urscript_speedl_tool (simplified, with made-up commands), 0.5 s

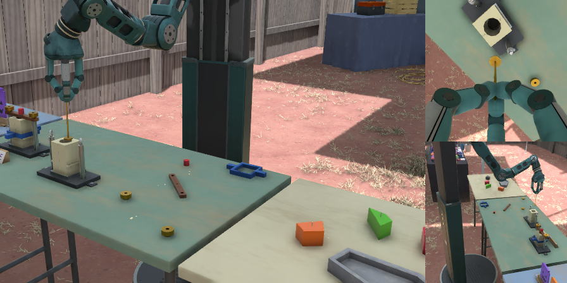R -358 311 1245, -1 100 -1, 98 1 -22, 0, tips 0 -7 152, 5 3 152, -8 5 152. Base. Camera 555, 1 32 95, 100 -2 0

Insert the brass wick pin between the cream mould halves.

speedl(in_tool([0.085, -0.065, 0.028, -0.01, 0.00, 0.29]), a=5)
rq_move(254)
set_thumb([0.000, -0.005, 0.004])
set_index([0.008, 0.006, 0.006])
set_middle([-0.008, 0.004, 0.006])
set_base([0.000, 0.000, 0.000])
